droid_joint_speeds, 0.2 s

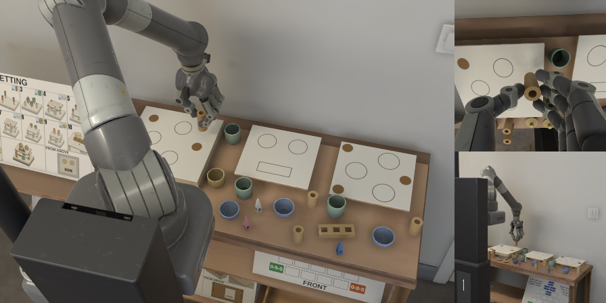R joints -40 61 -40 100 44 48 54, 602 91 163, 0 0 -100, -14 -99 0, 23, tips 0 -21 175, 30 17 176, 0 26 179, -30 17 176. Torso joints 932. Camera -404 -336 1302, 60 21 -77, 25 -97 -7

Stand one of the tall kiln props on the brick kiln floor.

[-0.37, 0.20, -0.13, -0.39, -0.13, 0.31, 0.80, 0.94, 0.000, 0.000, 0.000, 0.000, 0.000, 0.000, 0.000, 0.000, 0.000, 0.000, 0.000, 0.000, 0.000]
